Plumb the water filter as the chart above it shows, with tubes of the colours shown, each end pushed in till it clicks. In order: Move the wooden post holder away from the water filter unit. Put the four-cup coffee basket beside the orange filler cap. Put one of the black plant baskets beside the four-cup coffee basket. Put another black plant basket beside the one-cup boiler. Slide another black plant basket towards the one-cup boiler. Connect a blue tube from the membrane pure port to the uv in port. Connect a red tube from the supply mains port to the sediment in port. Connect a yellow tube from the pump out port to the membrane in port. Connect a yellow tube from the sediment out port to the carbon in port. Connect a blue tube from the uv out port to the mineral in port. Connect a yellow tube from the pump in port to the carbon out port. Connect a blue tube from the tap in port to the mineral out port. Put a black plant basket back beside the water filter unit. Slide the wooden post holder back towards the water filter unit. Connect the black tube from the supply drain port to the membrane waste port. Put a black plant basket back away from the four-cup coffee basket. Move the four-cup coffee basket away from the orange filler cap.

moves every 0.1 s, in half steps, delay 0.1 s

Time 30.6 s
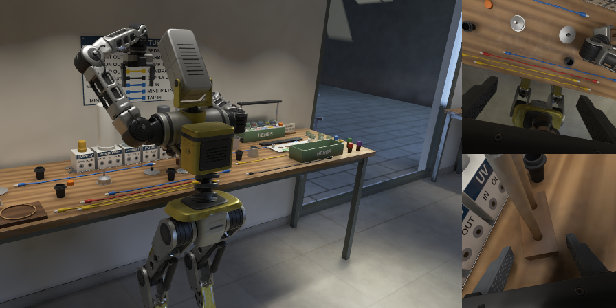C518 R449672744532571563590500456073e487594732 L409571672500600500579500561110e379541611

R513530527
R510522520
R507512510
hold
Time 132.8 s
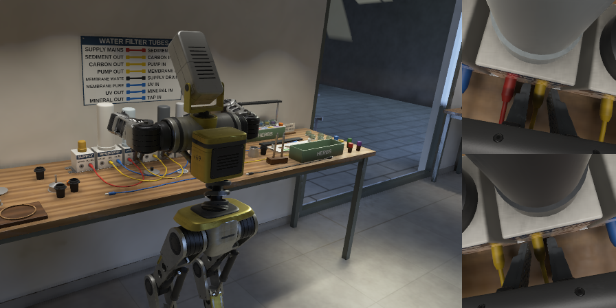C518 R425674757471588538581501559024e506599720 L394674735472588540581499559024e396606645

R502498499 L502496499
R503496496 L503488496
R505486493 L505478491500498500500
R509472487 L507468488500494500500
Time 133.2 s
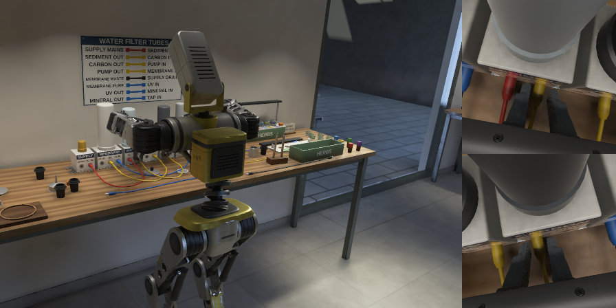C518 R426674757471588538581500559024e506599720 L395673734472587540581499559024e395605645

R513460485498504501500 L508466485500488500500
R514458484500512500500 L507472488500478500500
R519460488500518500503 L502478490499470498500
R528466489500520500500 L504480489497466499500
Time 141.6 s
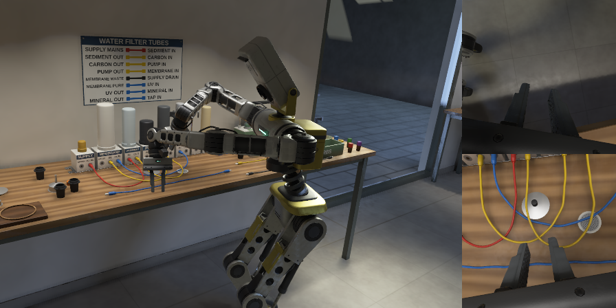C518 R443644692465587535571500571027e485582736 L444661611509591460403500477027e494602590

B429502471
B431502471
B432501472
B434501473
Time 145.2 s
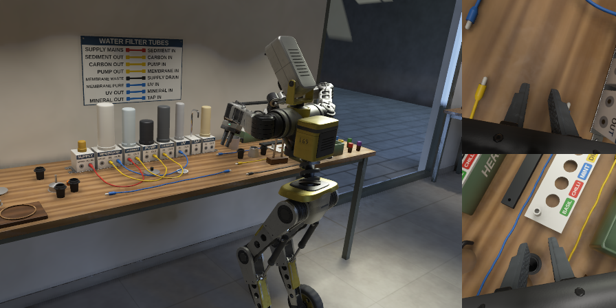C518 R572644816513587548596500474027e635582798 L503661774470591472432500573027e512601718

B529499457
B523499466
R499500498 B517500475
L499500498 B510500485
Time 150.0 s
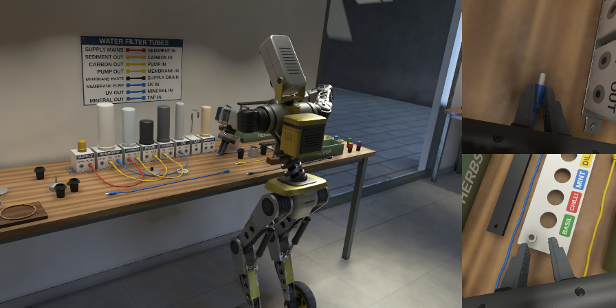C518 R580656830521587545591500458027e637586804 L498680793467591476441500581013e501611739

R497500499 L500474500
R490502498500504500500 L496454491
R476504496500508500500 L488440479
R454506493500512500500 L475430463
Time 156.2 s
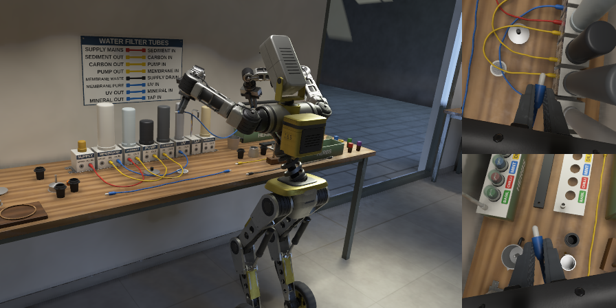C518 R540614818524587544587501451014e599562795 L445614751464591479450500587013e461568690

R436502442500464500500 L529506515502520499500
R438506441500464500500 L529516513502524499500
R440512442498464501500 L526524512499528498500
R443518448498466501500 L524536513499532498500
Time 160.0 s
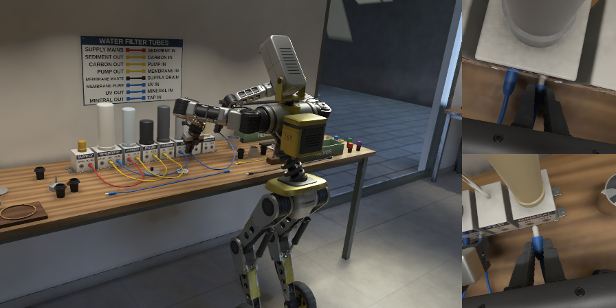C518 R491646790470586541581500559014e573580791 L454674776476591533581500559013e454596692

L485494514504500503500
L482492518504500505500e503492505
L481492520505498506500
L477492522
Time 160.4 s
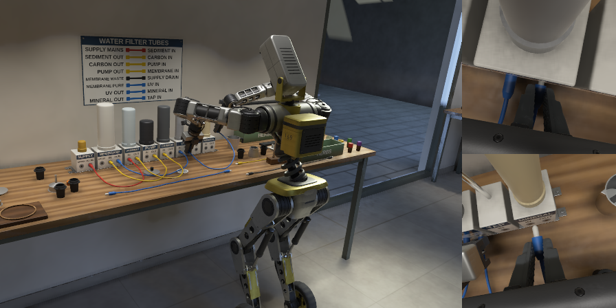C518 R491646790470586541581500559014e573580791 L454674777476592532581500558013e455596694

L475490526
L473490527510500506500
L473490527
L468488531511498508500
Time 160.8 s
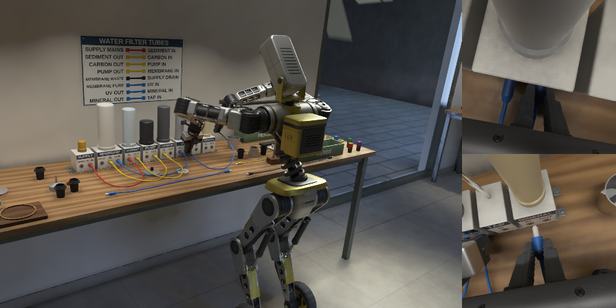C518 R491646789470586541581500559014e573580791 L453674778476592532581500558013e455596695

L497504504500500500500
hold
L499504503
hold
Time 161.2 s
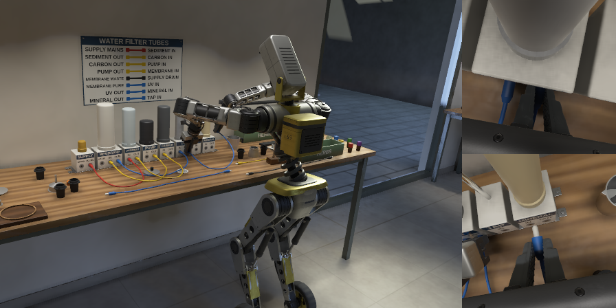C518 R491646790470586541581500559014e573580791 L453674778476592532581500559013e455596695

hold
hold
L500500500500500500500
hold
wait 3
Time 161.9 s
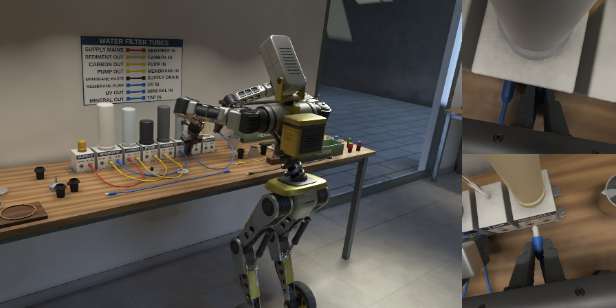C518 R491646790470586541581500559014e573580791 L453674778476592532581501559013e455596694

L500500500500500500511
hold
hold
hold
R500504500 L500498500
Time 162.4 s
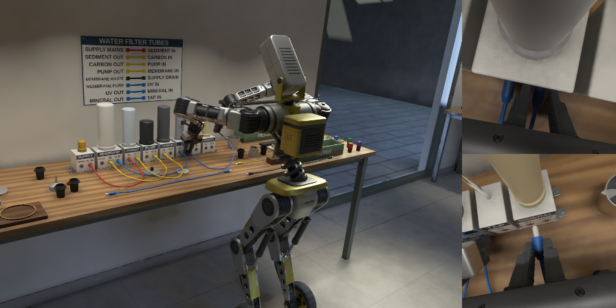C518 R491646790470586541581500559014e573580791 L453674778476592532581501559024e455596694

R497514499 L503490496
R492532497 L506476490
R487552497 L509458487
R486570498 L510448479
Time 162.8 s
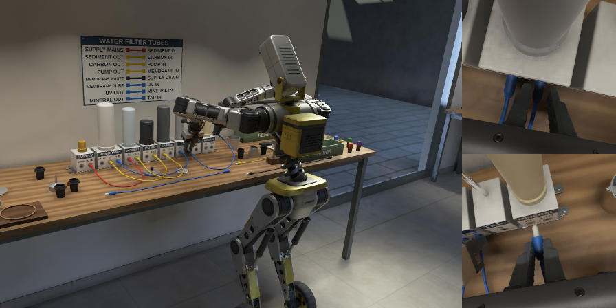C518 R489651790470586541581500559014e571582791 L454671776476592532581501559024e455594693

R483582497 L507448474
R481582498 L503454465
R479570502 L497462453
R481550507500500500500 L494472452
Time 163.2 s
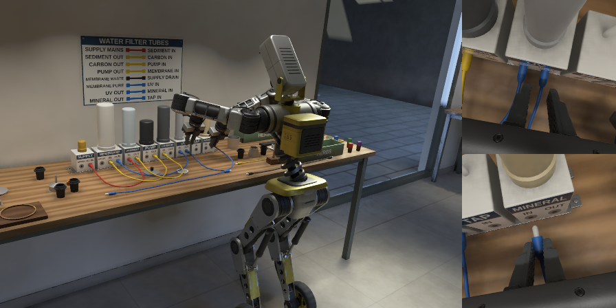C518 R485668789470586541581500559014e566592788 L455660770476592532581501559024e453589686

R486528512 L494484465
R490512512 L497494479
R495504509
R499500503
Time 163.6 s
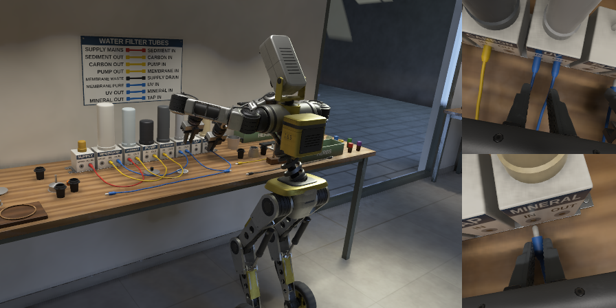C518 R483674791470586541581500559014e563598786 L454657763476592532581500559024e452588677

L500500500
hold
L500500500502500499500
hold
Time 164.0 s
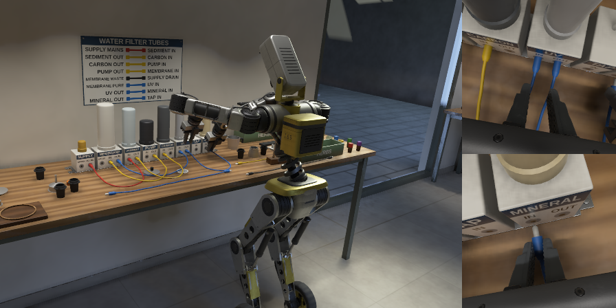C518 R483674792470586541581500559014e563598786 L454657763476592532581500559024e452588677

R497498504
R495498507
R493500508
R493500508
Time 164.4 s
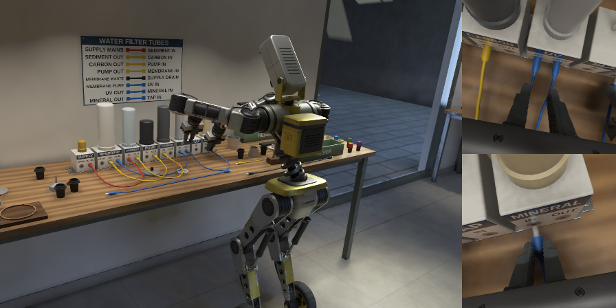C518 R482674793470586541581500559014e563598786 L454657763477592533581500559024e452588676

R495498507
R495498509503500501500
R495498513
R495496516
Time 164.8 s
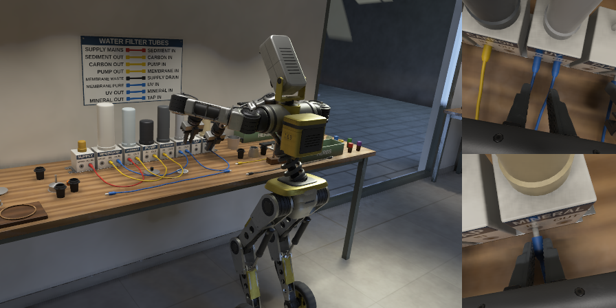C518 R481674794470586541581500559014e562599785 L454657763477592533581500559024e452588676

R492496520504502503500
R492496524
R491494527
R493494526506502504500
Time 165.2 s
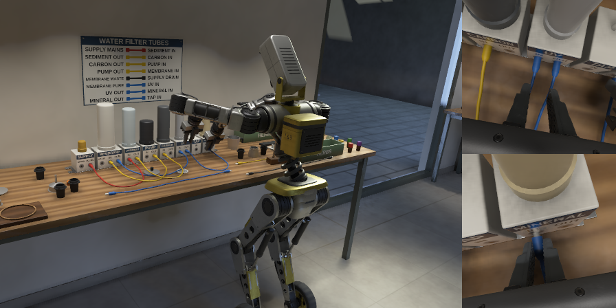C518 R480674795470587540581500559014e562599785 L454656763477592533581500559024e452588676

R490492529
R490492534
R487492537
R485492543510504506500
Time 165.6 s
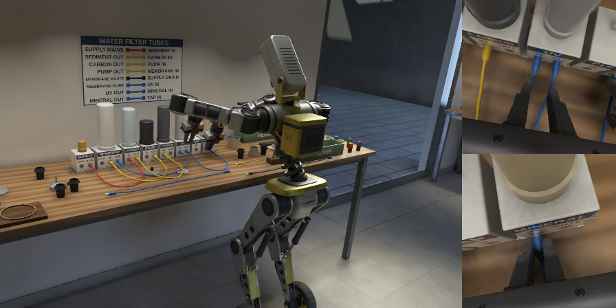C518 R480674795471587540581500559014e562600785 L454656762476591533581500559024e452588676

R484490546 L499502503
R483490551
R482490554512504507500
R485488552
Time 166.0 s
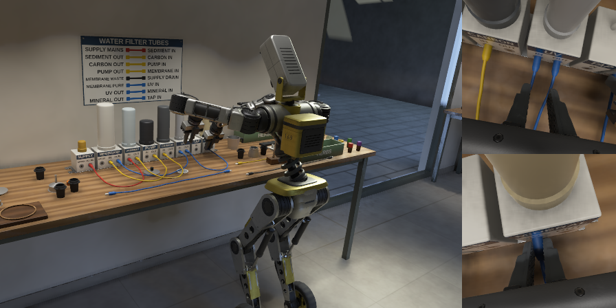C518 R479674796471587540581500559014e562600784 L454656762476591533581500559024e452588676

R499504503500500500500
hold
hold
hold
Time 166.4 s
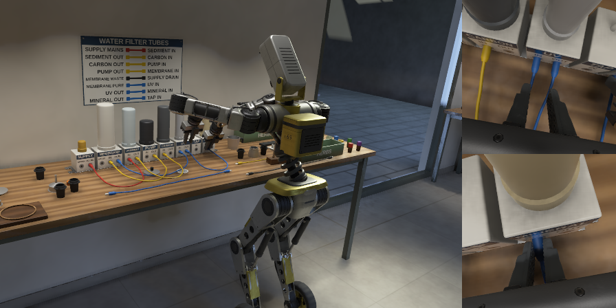C518 R479674796471587540581500559014e562600785 L454656763477592533581500559024e452588677

hold
hold
R500500500
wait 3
R500500500500500500511
hold
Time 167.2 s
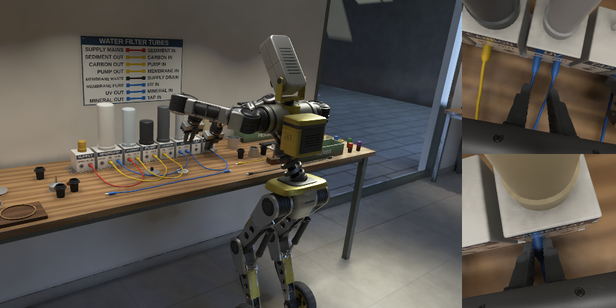C518 R479674796471587540581500559014e562600785 L454656763477592533581500559024e452588676

hold
hold
L500500500500500500503
R503494496
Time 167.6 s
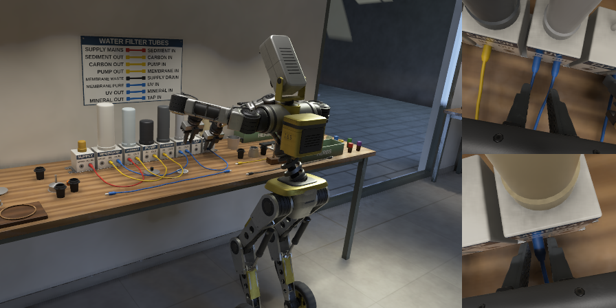C518 R479674796471587540581500559025e562600785 L454656763477592533581500559024e452588676

R505484493
R511466486500502500500
R517446480499506498503
R532436484499512498500 L504500500500498500500
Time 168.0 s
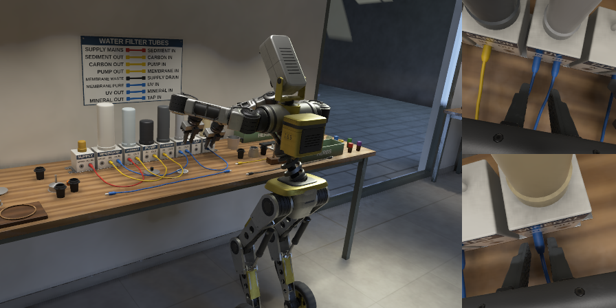C518 R480670795471587540581500558025e563597786 L454656763477592533581500559027e452588676

R553440494500520500500 L513500500500492500500
R572444505500524500500 L528502502501484502500
R586446511500526500500 L541502502501476502500
R594446514500526500500 L553502503501470502500
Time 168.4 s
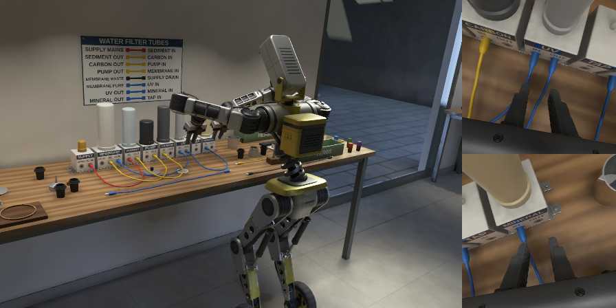C518 R493655793478587544589500545028e569586790 L458657763473591531576500565027e452588679

R596446513499528498500 L560502504503466501500
R596448513499528498500 L563504505503464501500
R596448513500528500500 L562504503501462502500
R596448515500528500500 L562504503501462502500
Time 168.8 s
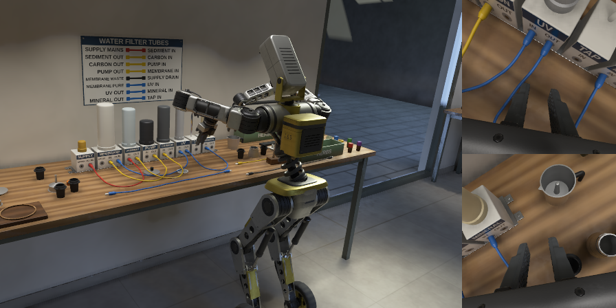C518 R514643796487587548597500526028e583576796 L471657764465590524556500583027e455587689

R596446515499528498500 L563504502501464502500
R596446513501526497500 L563504502501464502500
R596448513501526497500e576466501 L562504503501462502500
R596448513499528498500 L563504505501462502500e545500569
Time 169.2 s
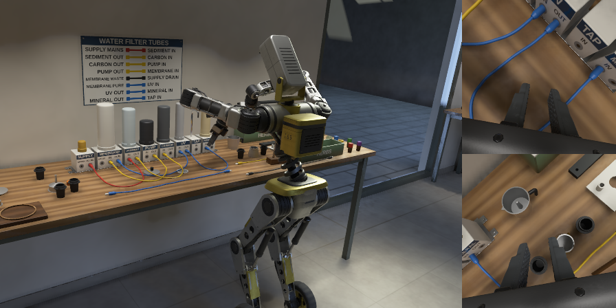C518 R535631799497587550600500507028e600568799 L485658764458590514531500595027e461587705

R597446512499528498500 L564502504501464502500
R597446512499528498500 L563502502501464502500
R596448513500528500500 L563504500499464503500
R595446511500528500500 L565504501499464503500
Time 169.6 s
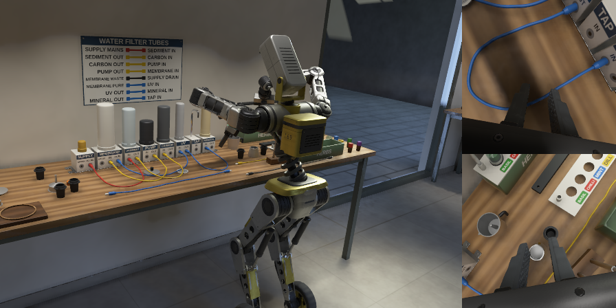C518 R554621802506587549599500488028e618563798 L498659765454589503507500600027e470588719

R597446510499528498500e582490477 L566504503501464502500
R592448510499526498500e579480466 L565504501501464502500e557502543
R586452511499524498500e573476458 L565502501499464503500e562490541
R567462509499520498500e556488468 L564502504499464503500e561498537
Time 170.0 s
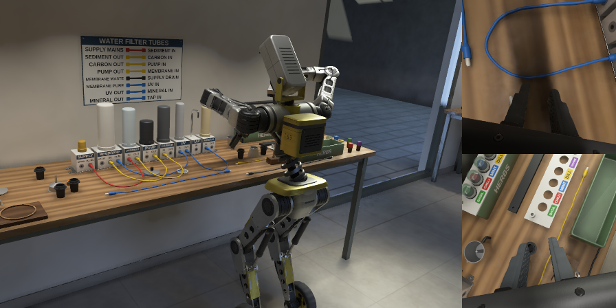C518 R577608804517587547594500466028e637560793 L514660766454588488475500597027e482590730

R545476505500514500500e531500482 L564504504499464503500
R521488503 L563504500498466501500
L558504500500468500500
R501498502 L547504501501474502500
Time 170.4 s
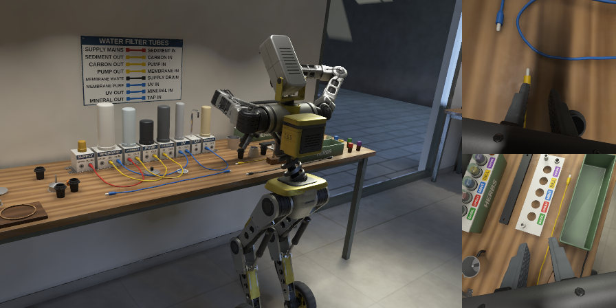C518 R585603805520587545591500459028e646559789 L528660766457587475450500587027e495591737

L530502501499484503500
R500500500 L516500501500492500500
hold
hold
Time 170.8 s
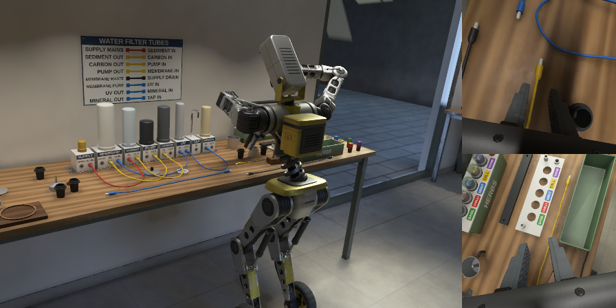C518 R586603806520587545591500459028e646560789 L534661766459586470441500581027e501593740

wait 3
L499500503
hold
hold
L499502498
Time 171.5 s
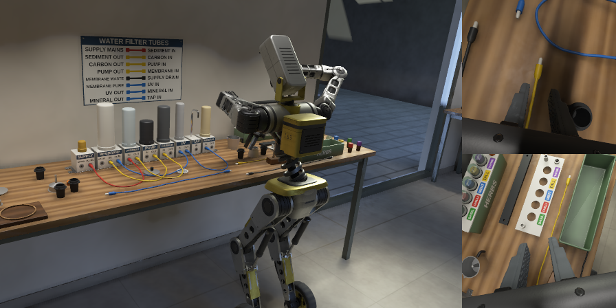C518 R585603806520587545591500459028e646560789 L534661767460587471441500581027e501594740

L496508495
L490518494
L482536486
L475550481
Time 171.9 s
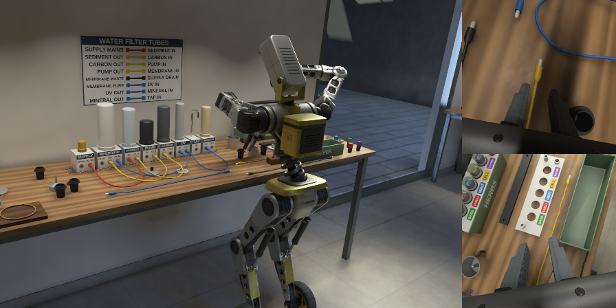C518 R585603806520587545591500459028e646560789 L532664766460587471441500581027e500594739

L472554480500498500500
L477552480
L479544484
L485534487
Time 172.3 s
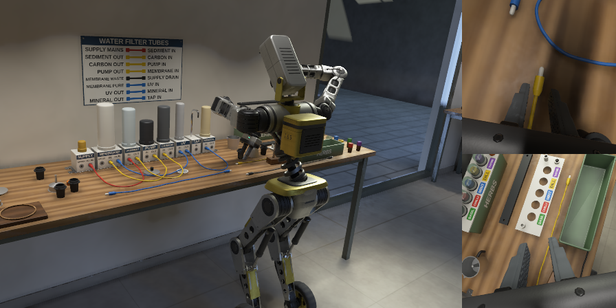C518 R585603806520587545591500459028e646560789 L527675761460587470440500580027e496600738

L489526492
L492520493
L494510496
hold
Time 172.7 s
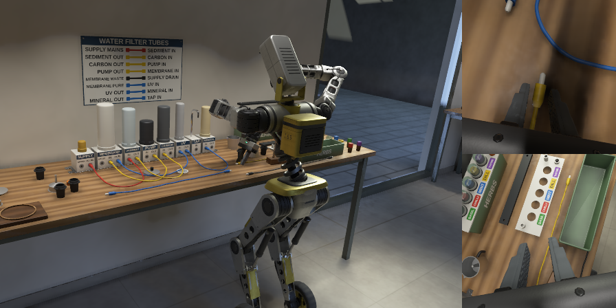C518 R585603806520587545591500459028e646560789 L525680759460587470440500580027e494603737

hold
L500502500500500500473
hold
hold
hold
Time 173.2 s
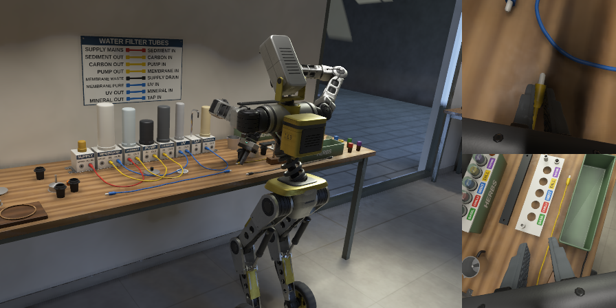C518 R586603805520587545591500459028e646559789 L525680759460587470440500580013e493603737

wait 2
L501488502
L498472501
L490450494
R499502498500502500500 L479434484
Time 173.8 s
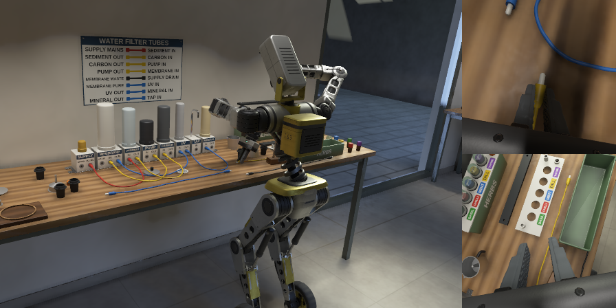C518 R585603806520587545591500459028e646560789 L524677759460587471441500580013e493601737

R493510495 L463424474
R483520488499504498500 L448422463e449430460
R469536477499510498500 L438428455498498501500e446422449
R457552468500514500500 L432438449499498498500e440436436
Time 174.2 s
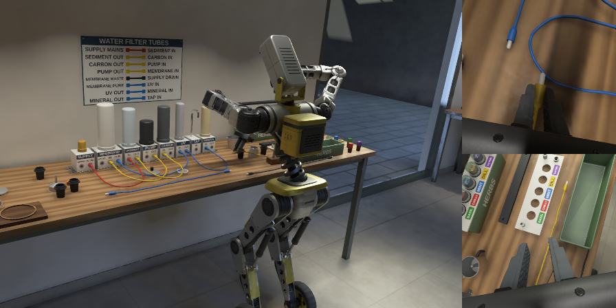C518 R584605804522587545590500457028e643559789 L517662754460587471441500580013e483589730

R447564461500516500500 L425454443499498498500
R443570457500518500500 L420468441499498498500
R440572456501518502500 L418482438501498497500
R440572456501518502500 L417492436503498496500
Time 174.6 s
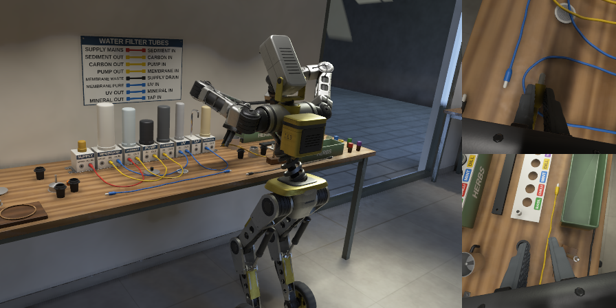C518 R573619796528586542584499446028e625555792 L501651742462588470439500580013e469579714

R439572454500518500500e391508500 L417498436505500496500
R439572454500518500500 L416502439505500493500
R442572455500518500500 L416502439506498490500
R442572455499518503500 L418500438508498489500e472516362
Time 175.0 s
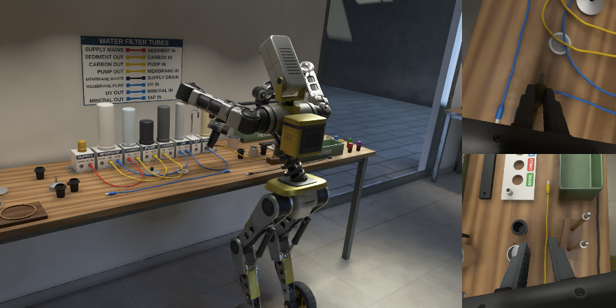C518 R560635786534586538576499435028e601557793 L482650727466590474439500579013e456580689

R440572456499518503500 L420500437508498489500e485526360
R443570457500518500500 L418500438508498489500e497546368
R447566459500516500500 L415502435e509546382
R451558464501514502500 L414500433497500504500
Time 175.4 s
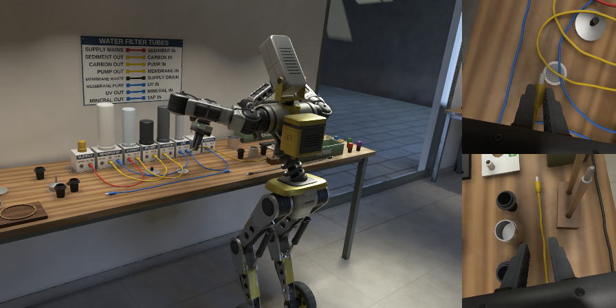C518 R547651776539586533566499425028e579567789 L464650714474594479438500579013e453586659

R465542475501510502500 L414498433489500514500
R479526484498506501500 L411496432484498521500
R490512494 L417496436485498519500
R497504499 L426498445487500515500
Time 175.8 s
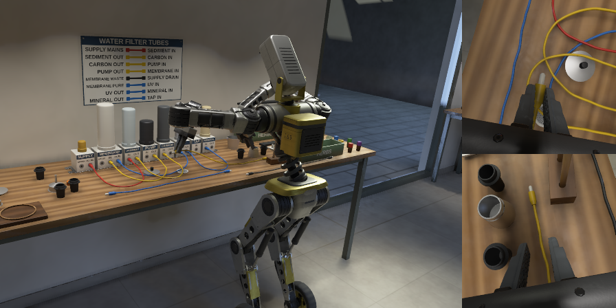C518 R539660770541586530559499420028e569575786 L445650699467591474438500578013e456594642

L447498459
L466498477497500504500
L484498490
hold
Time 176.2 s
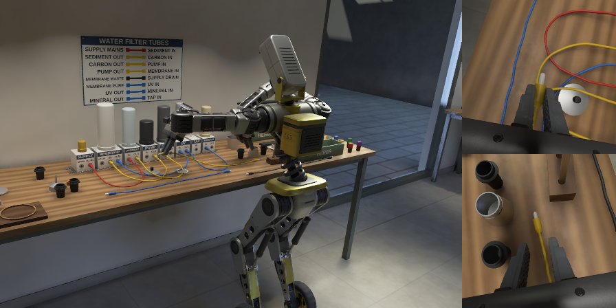C518 R538661770541586529559499420028e568575786 L433650689461587468438501578013e459598635

hold
hold
hold
R506512504
R511528508501498502500
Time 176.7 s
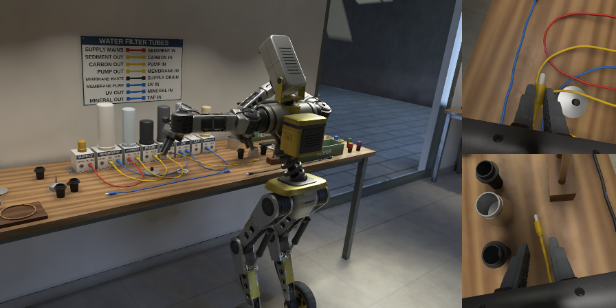C518 R538661770541586529559499420028e568575786 L432650689461587468438501578013e459598634

R520550514501496502500
R528564520500496500500
R526562521500496500500
R521550516
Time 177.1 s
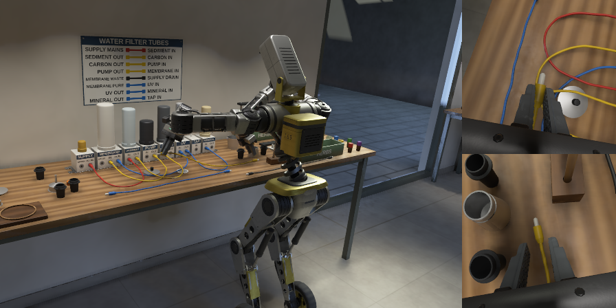C518 R543671773540587531561500421028e569580788 L432650689461587468438501578013e459598635

R516536510
R511526508
R505514506
hold
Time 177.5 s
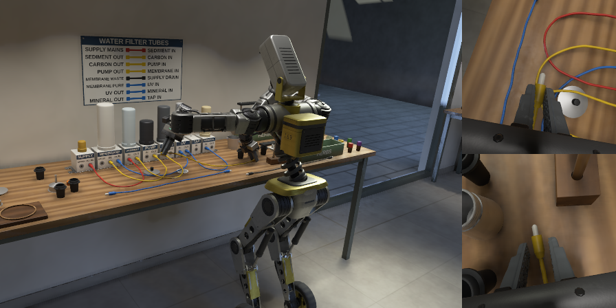C518 R546680776539587531562500422028e569585790 L432650689461587468438501578013e459598635

hold
R500500500500500500473
hold
hold
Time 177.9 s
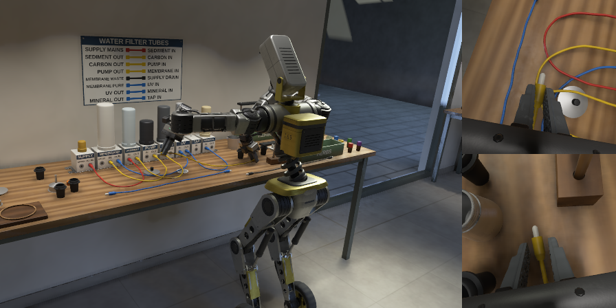C518 R546680776539587531562500422014e570585790 L432650689461587468438501578013e459598635

hold
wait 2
R497488499 L499500503
R494472501500496500500 L498500505500502500500
R483452511500486500500 L495498522500512500500
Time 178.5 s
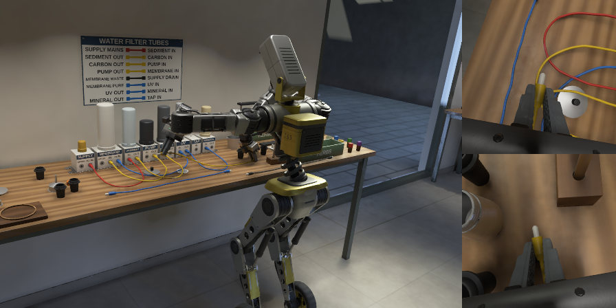C518 R546679776539587531562500422013e570585790 L432650689461587468438501578013e459598635

R471438519500476500500 L493494539500522500500
R462440527500470500500e508456489 L490492552500530500500
R460446531500466500500 L489492559502534499500e490478529
R458450532500464500500 L489490563503536501500e490478529
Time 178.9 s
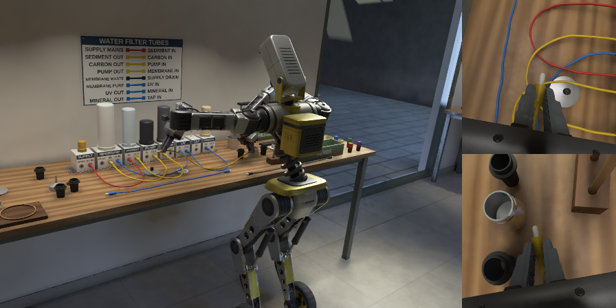C518 R542669779535587536572500430013e572576789 L431649695458586473447501585013e457595639

R459454534500464500500 L492488564501536502500
R458458532502466499500 L495490563500536500500
R459462529502468499500 L495490563502536499500
R459464525500468500500 L500488563502538499500
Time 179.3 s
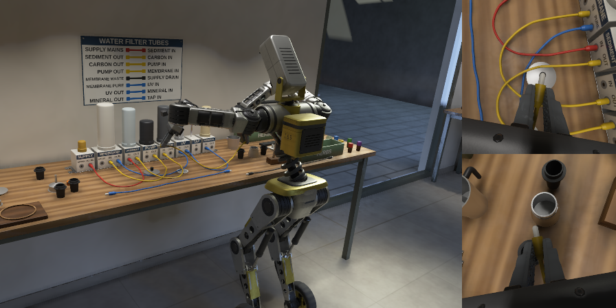C518 R531657787523586545589500455013e574571788 L429646711451586487475500597013e455591646

R460470522500470500500 L502486564500538500500
R461476519500474500500 L507486564500536500500
R461480515500476500500 L510486562500536500500
R463484511501478502500 L514486560500536500500
